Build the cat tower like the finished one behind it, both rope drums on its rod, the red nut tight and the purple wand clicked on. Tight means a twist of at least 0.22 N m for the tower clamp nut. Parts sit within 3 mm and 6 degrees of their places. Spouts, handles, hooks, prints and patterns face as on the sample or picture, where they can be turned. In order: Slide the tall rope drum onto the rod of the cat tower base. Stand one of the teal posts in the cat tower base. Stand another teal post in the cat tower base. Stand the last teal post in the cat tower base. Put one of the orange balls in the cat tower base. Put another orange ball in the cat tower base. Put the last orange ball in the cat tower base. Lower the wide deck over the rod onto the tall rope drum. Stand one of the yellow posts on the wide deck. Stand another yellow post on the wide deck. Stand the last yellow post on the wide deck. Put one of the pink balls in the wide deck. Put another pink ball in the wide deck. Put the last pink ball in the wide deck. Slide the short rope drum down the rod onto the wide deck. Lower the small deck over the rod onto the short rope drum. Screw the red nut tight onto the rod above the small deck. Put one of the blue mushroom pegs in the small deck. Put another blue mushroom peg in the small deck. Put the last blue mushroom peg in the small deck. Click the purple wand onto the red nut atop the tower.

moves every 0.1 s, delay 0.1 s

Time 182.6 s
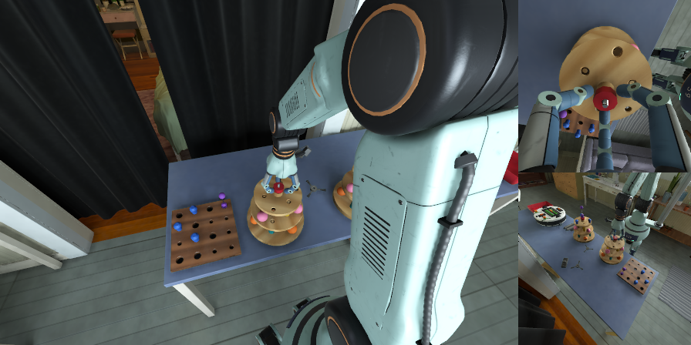C548 R515635356499600501498501400038t500473646i524514646m477513646e531516291

Rt500504500m504498500
Rt500504500i496498500m499500500
Ri499500500m499500500
Rt500501500i497498499m503498499
Rt500504498i492495496m510494496
hold
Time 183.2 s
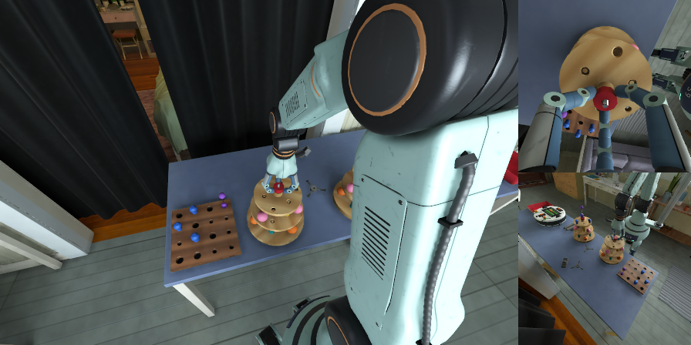C548 R515635356499600501498501400032t500478646i521513647m478513647e531516291

Rt500506498i490494496m510494496
R500500500499512500500t500507497i489494495m511494495
R500500500499534500500t500508497i489493495m512493495
R500500500499549500500i489494495
R500499500500554500500i488494495
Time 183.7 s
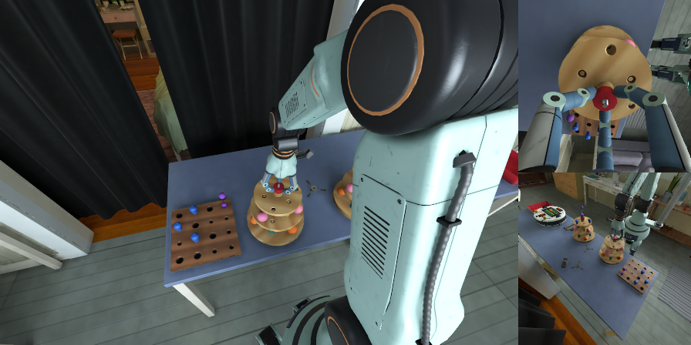C548 R515635356499600501475500403030t500478646i521512646m480512646e531516291

R501500500500555500500t500510496i486493494m513491494
R500500500499555500500i484492493m514490493
R500500500499555500500t500511495i483492492m515490492
R500500500499554500500m515490492
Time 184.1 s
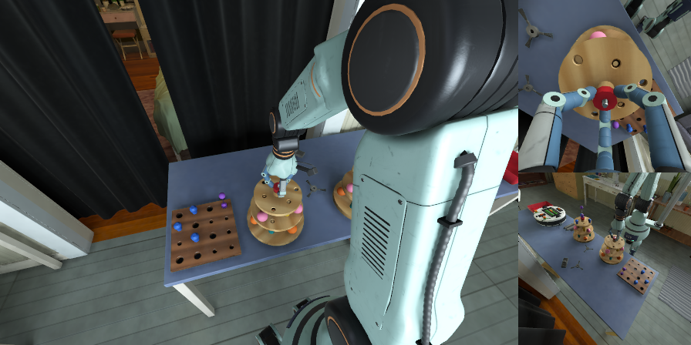C548 R515635356499600501412499453029t500478646i521511646m481512646e531516291

R500500500499554501500
R500500500499554501500
R500499500500554500500
R500499500500555500500
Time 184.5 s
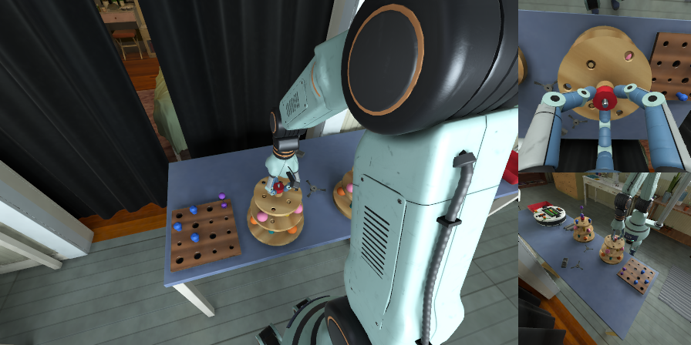C548 R515635356498600500406498533029t500478646i520511646m481512646e531516291

R500500501499555501500
R500500501499554501500
R500499501499554500500
R500499500500554500500
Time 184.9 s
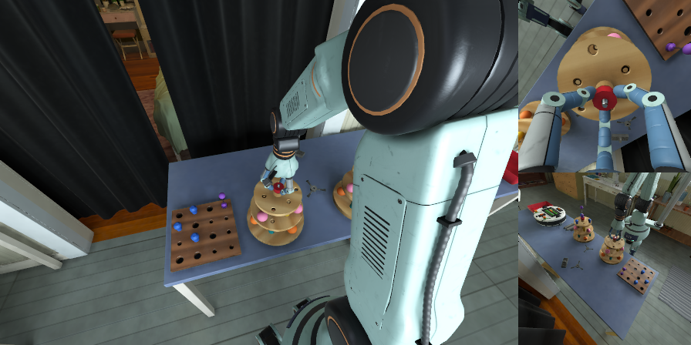C548 R515635356498600501461498592029t500478646i520511646m481511646e531516291

R500500500500554500500
R500500501499554501500
R500499501499554501500t500512495i484493493m514490493
R500500501500554500500
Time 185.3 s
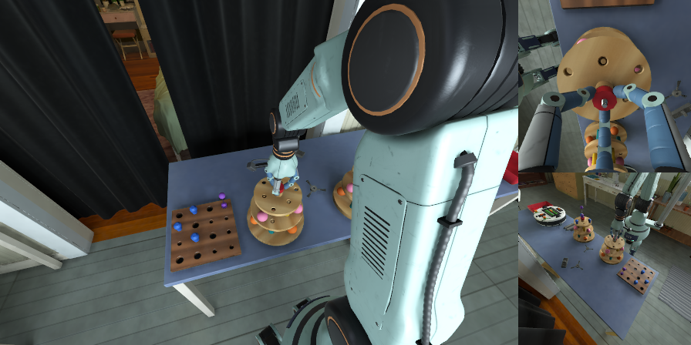C548 R515636356498600501541500591029t500478646i520511646m481511646e531516291

R500500500500555500500
R500499500500555500500
R500500501500554500500
R500500501500555500500
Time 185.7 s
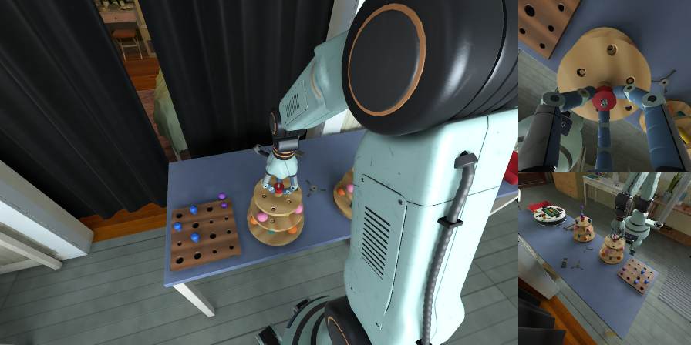C548 R515636356499600501595501532029t500478646i520511646m480511646e531516291

R500500501499555501500
R500500501499555501500
R500500500500554500500
R500500500500554500500
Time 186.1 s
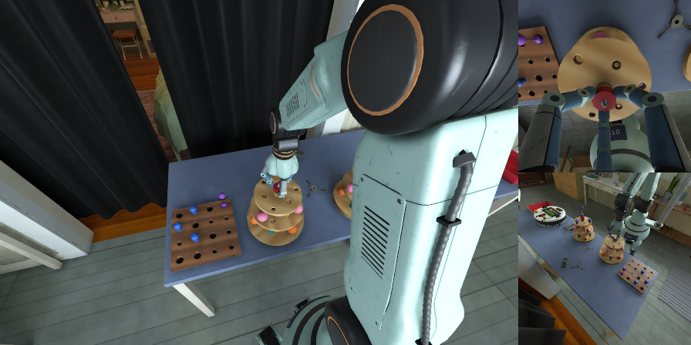C548 R515636356498600501588502452029t500478646i519512646m480511646e531516291

R500500501500542500500
R500500501500521500500i486491493
hold
hold
